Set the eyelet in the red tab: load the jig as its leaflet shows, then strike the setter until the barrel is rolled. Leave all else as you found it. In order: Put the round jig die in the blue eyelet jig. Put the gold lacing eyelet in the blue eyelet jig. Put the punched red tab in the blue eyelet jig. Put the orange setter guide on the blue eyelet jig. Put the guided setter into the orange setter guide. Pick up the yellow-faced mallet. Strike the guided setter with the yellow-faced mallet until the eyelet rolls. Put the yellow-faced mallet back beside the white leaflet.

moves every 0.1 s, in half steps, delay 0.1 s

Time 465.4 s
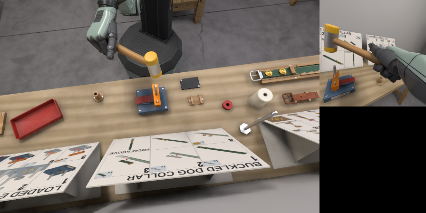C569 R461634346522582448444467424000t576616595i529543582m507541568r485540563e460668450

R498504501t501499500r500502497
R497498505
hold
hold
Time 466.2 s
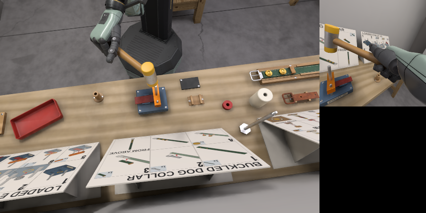C569 R460636345515584448437467430000t576615595i528543582m507541567r485540563e464669450

hold
R490464498488486495500
R473422497477476488500
R456346519462486462500t497502500i500501495
R446306544455500441500t495503499
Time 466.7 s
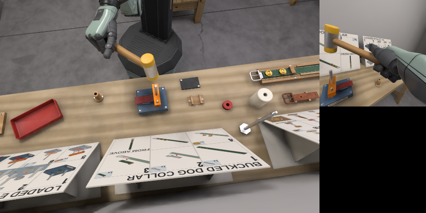C569 R458628344522580444443464426000t577615595i528543582m507541567r485540562e460667448

R487436519483500480500t494503499
R535630473526494536500t497501499
R546764455553490574500t501499501
R513790481558488582500t506497502r500502497
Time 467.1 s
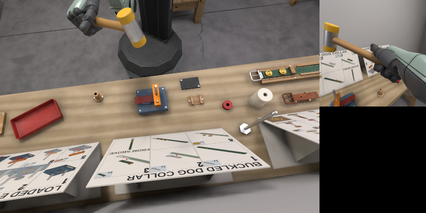C569 R455619346530573439442463428000t571619593i528542581m507541567r485539562e457666446

R500596503518496527500t508496502
R495352512471508457500
R482252516453512433500i500501496r499503496
R454242539449510428500t497501500r499502497
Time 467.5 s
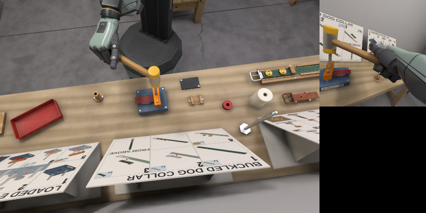C569 R457638345519583447449463423000t578616594i528542583m507541568r485539561e460670453

R477398528480502470500
R524592485521494527500t497501500
R547740457550490568500t502498501
R522804470561488587500t503498501i501501496
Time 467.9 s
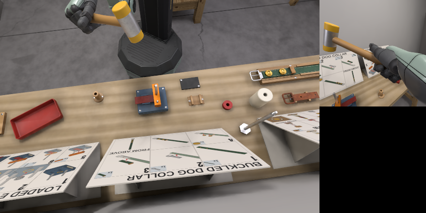C569 R455616347532571437440464429000t576617594i528542580m507540567r485539561e456665446

R502650496529494543500
R496386514477504467500i500501496
R486264520455510436500
R458232534447512426500t498500501
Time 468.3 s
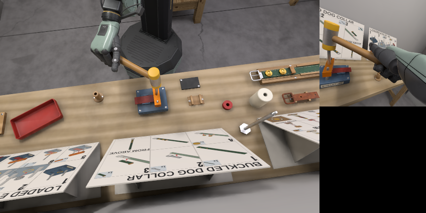C569 R457640345517584449450463422000t578616594i528541582m507540568r485539560e460671454

R468362527473506460500t496501500r500502497
R515558490513496518500
R546718461543490563500t501499501
R531794468559488584500t504498501i500501496
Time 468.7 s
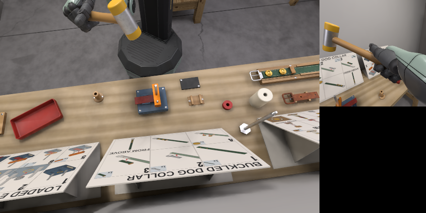C569 R454613347533569436438464430000t575616594i528542580m507540567r485539560e455665445

R506696495538492557500
R498434510486502480500
R487284522459508437500
R466236531449510428500t499499502
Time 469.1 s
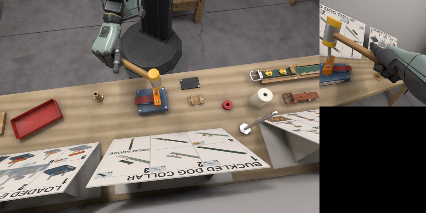C569 R457643345515586451451463421000t578616593i528541582m507540568r485539560e461671455

R463326537465506451500t496502500
R504512502502498506500
R540686463538492554500t499500500
R533788459559490581500t502498501
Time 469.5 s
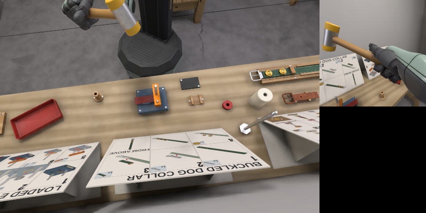C569 R454611348535567434438464431000t577616594i528542580m507540567r485539559e455664444

R507736489547490567500
R500492506496500498500
R490302522462508443500i500500495
R472238529450510430500t501498503
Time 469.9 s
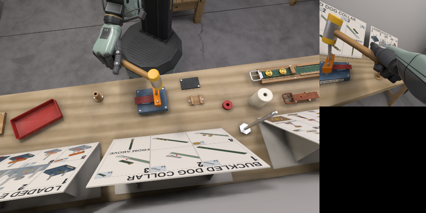C569 R457645344514586452452463420000t577617592i528542580m507540568r485539560e461672456

R457288539459508440500t495502500
R492474507496500493500t497502500
R536656469532492546500t501500501
R543776461555488579500
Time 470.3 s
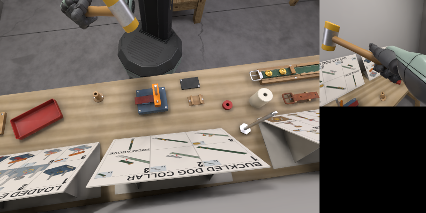C569 R453609348536565433436465432000t576616594i528541579m507540567r485539559e454664443

R511768488554488578500
R500542503508498512500t499500500
R492326515467508449500
R473242521451512431500
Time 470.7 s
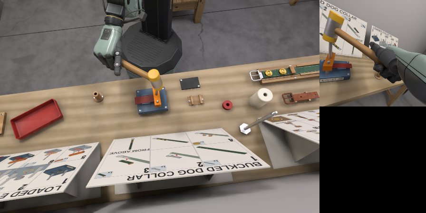C569 R457647345512587453454463419000t580617593i529542580m507540568r485538561e461672457

R453260540453510433500t498500500
R485434516487502482500t499500500
R533624477525492539500t501499500
R549758458553488574500
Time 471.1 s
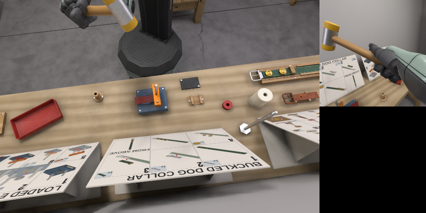C569 R453607348536563432435465432000t577616594i528541579m507540567r485539560e453663443

R516792481559488584500
R500598503519496528500
R493352516471506457500
R480250520453510433500
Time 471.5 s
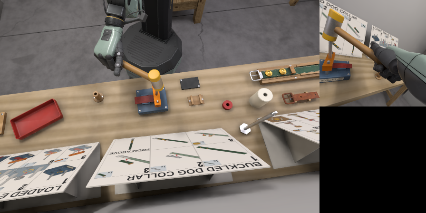C569 R457649345511588454454463419000t578618590i529542580m507540568r485538561e461672457

R457244539450510430500t496501501
R477400522481504472500t498501501
R524592485519494528500t500500501
R544742457549490569500
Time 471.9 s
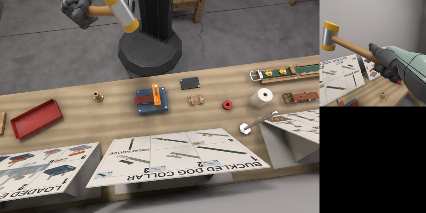C569 R453606348537563432435465433000t578615594i528541579m507540567r485539559e453663442

R519798473559488587500
R499660496532494546500
R502420511485502476500
R504372502477518467500
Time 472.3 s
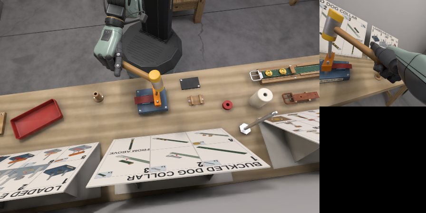C569 R457650344508589455456463418000t578619590i529542580m508539570r485537564e462672457

R509426492488534486500t499499501
R508496501503542500500t500499500
R507504508503532503500
R501496507498514501500
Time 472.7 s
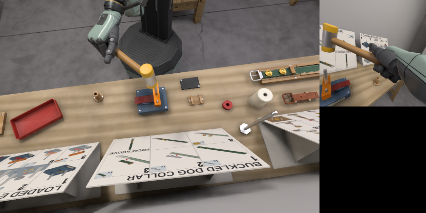C569 R458635343509583445435464434000t578615595i528541580m507540567r485539559e465668450

hold
Rt501500501
R501494502
hold
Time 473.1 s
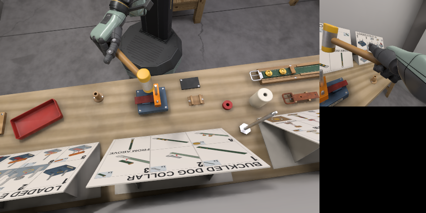C569 R458635344504584445431463438000t579614595i528541580m507540567r485539559e468668450

hold
R497494500496498495500
R493476498489484493500
R487458500481468493500
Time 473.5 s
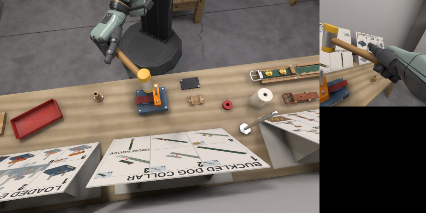C569 R458635344505584445432463437000t580614595i528541580m507540567r485539559e467668450

R477444504477464488500
R465378527463478466500
R447316548453496443500
R481424521481500474500
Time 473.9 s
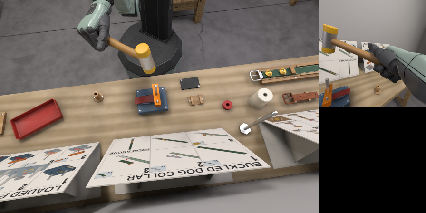C569 R454619345525572435441458431000t580614596i528541580m507540567r485539559e458667448

R529616475523496530500
R549754456551492569500
R520796477559490584500
R503620500521496534500
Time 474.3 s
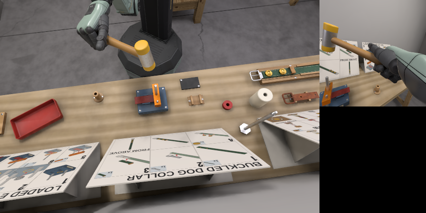C569 R456634343516581443449457425000t580615595i528541580m507540567r485539559e460670453

R496372514475504461500
R478260514456510433500
R452236536447510426500t498500500
R473380533476502466500t500499500
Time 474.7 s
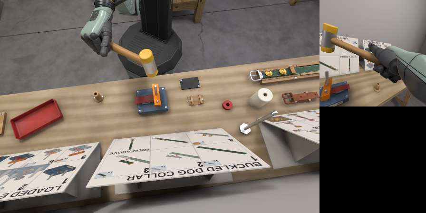C569 R455623344524573436443457430000t579615595i528541580m507540567r485539559e458669451

R521574487517496523500
R550728457548492565500
R529804470561490587500t501499501
R505674496533494551500
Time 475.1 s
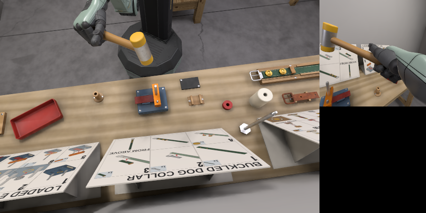C569 R455630344519578441447457427000t579615595i528541580m507540567r485539559e459670452

R499412511481502474500
R483274517458508436500
R462234535447508426500t498500501
R465346536469504455500t499501500
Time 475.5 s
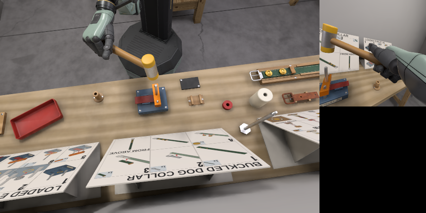C569 R455626344523574437444457429000t579615595i528541580m507540567r485539559e458669452

R510542494509498513500t501500500
R544702457542494559500
R537792466559490584500
R508724493545492564500
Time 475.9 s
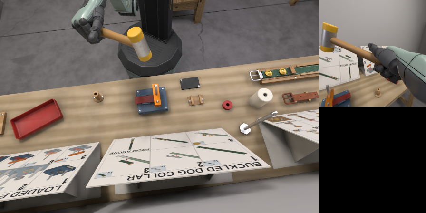C569 R455627344521576439445457428000t580615595i528541580m507540567r485539559e459669451

R501486507496500495500
R502372509477510464500
R510406494484526482500
R513480497500538497500t499499501
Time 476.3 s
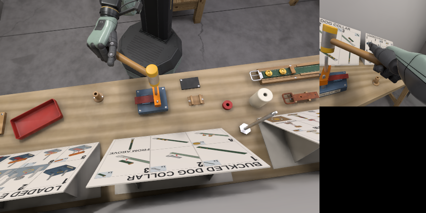C569 R456637344515581443448457426000t579615594i528541580m507540567r485539559e461672456

R505504503503538503500t500499501
R500500506500522503500
R498500504
hold
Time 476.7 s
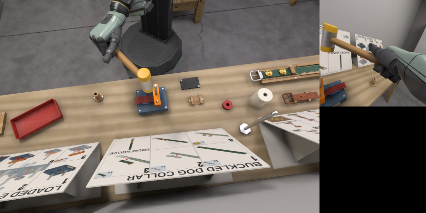C569 R457636343500581442433457440000t579615595i528541580m507540567r485539559e467670453

R501494502
hold
hold
hold
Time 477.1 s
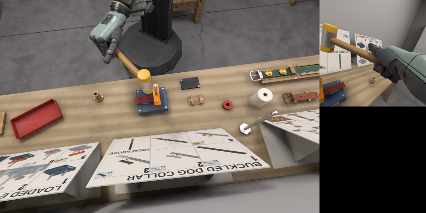C569 R457636343500582442433457440000t579614595i528541580m507540567r485539559e468670452

R497496500497502490500
R493500498497504481500
R493508501497504471500
R490518498496506464500
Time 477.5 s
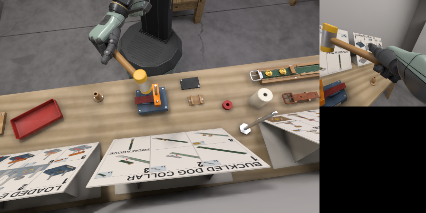C569 R456636343505581442429462441000t579614595i528541580m507540567r485539559e467669452

R487528498497508460500
R490530501498508457500
R493528504498508457500
R490528501499510459500
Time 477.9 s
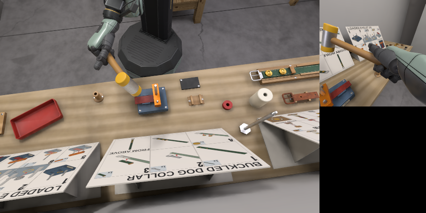C569 R455643342525577441417485446000t579614595i528541580m507540567r485539559e463670452

R484526503499512459500
R484526506500512457500
R488528505502512459500
R491526508502512462500
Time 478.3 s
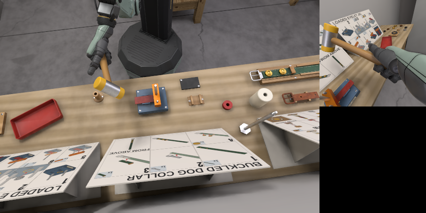C569 R453649343542568440412513454000t579614595i528541580m507540567r485539559e459671454

R492522509502512462500
R487518509502514462500
R485520510503514463500
R486518512503514463500
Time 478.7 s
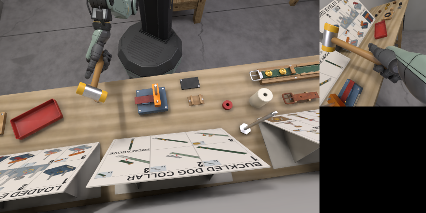C569 R451654344554556437416541464000t579614595i528541580m507540567r485539559e456671456

R488516513503514463500
R483516514504516465500
R483518514505516466500
R490516513505514466500
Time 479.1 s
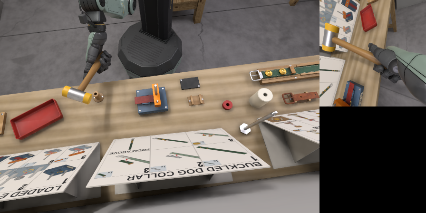C569 R448658347560543433428566477000t579614595i528542580m508540567r485538559e452672458

R489518515507514465500
R483518517507516465500
R484514519507516468500
R490514516508514469500
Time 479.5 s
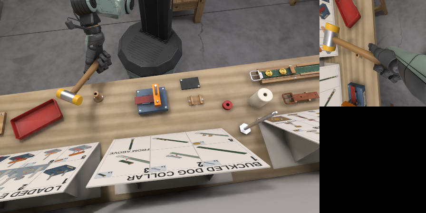C569 R445662350562530428448585491000t579615595i528542580m508540567r485538559e449673461

R489516518508514469500
R486522517508514472500
R492532512503508485500
R500542506499502498500
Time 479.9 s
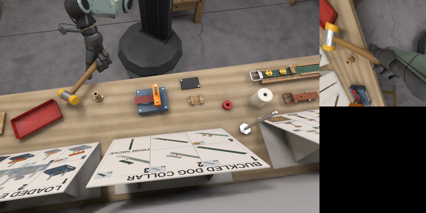C569 R443667353561522423471595504000t579615595i529542580m508540567r485538559e447674464

R501542502
R500528500
R500514503
R500506503
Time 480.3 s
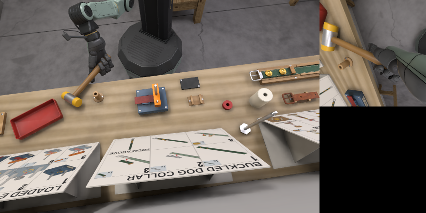C569 R443675353560521423470595503000t580614595i528541580m507540567r485539559e448676468

hold
R500500500
R498500501504502502500m499503497
Ri500506511m499504516r500502516
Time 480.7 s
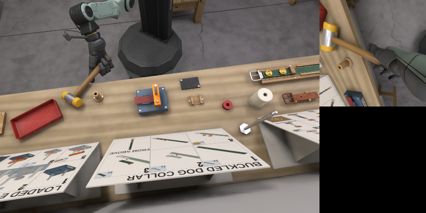C569 R443675353560522423469595503000t580614595i528541580m507540567r485539559e448676469

Ri500526535m499520545r500514544
R500500500i502552543m499553562r499544562
Ri502552531m500558547r498552547
Ri502532512m500536519r498545524
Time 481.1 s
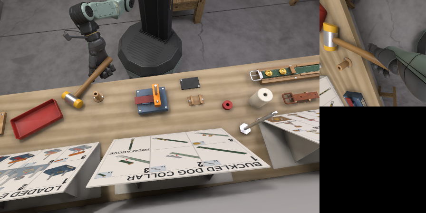C569 R443675353560523423468595504000t579614595i529576621m507571623r485562614e448676468

Ri501512502m500514505r499520506
Ri500502500m500506502r499507502
hold
hold
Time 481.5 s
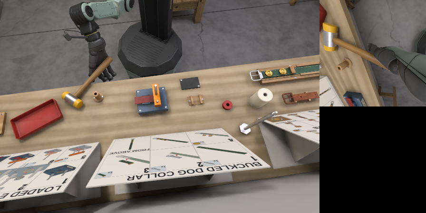C569 R443675353560523423469595505000t579614595i530597626m506599633r483594627e448676468

hold
hold
R492496512
R483490523
R475488532
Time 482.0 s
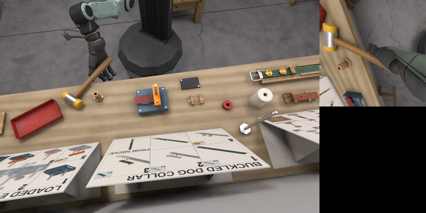C569 R442675354560524423469595505000t579614595i530597625m506601633r482595627e448676469

R470486539
R464484547
R460484555
R459484554
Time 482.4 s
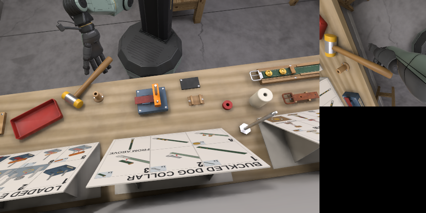C569 R435672363559523423469595505000t579614595i530597625m506601633r482595627e447677472

R462486548
R472490538
R481492527
R489496515
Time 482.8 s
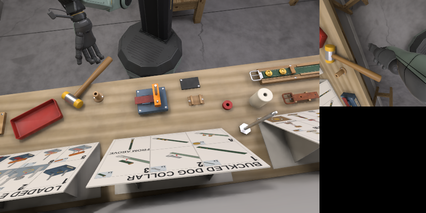C569 R427669373559523423469595505000t579614595i530597625m506601633r482595627e444678476

hold
hold
hold
hold
Ri500500501
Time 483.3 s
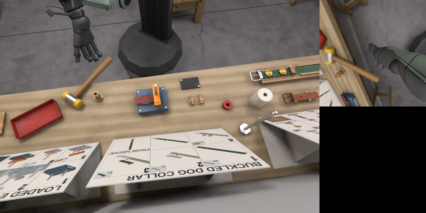C569 R426668375560523423469595505000t579614595i530597625m506601633r482595627e444678477

Rt508490506i500502507m500502501r500499500
Rt513457529i500512519m500507507r501487496
Rt494420547i500523521m501515512r502467482
Rt450396547i501526514m502517513r503458468
Rt434414526i501514505m502515509r503470463
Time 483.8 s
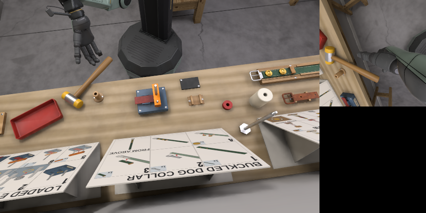C569 R426668375560523423469595505038t586558633i530617647m507613643r484571616e444678477

Rt450451506i500503501m501509504
Rt473477497i500499501m500505502r501497488
Rt488491497r500498493
hold
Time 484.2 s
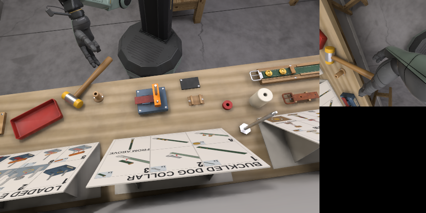C569 R426668375560523423469595505115t524489648i531626649m508625650r486550584e444678477

Rt497502500i500496501m500499500
R496494498497494503500t499506501i500493501m500495500
R489486496497486508500t500509502i500490501m500492500
R490480485495476515500t500510501i500490500m500490500
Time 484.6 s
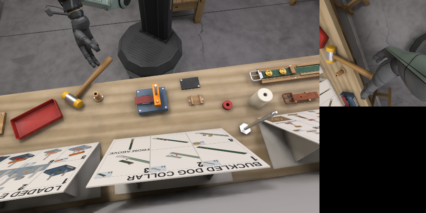C569 R425667375562523425467594502112t519490648i531620650m508623650r486548580e443678477

R494478471490466522500t500509501i500490500m500490500
R498476464488460526500t500507500i500490500m500489500
R500474463487456527500i500490500m500489500
R498472464487454527500t500502498i500489500m500489500
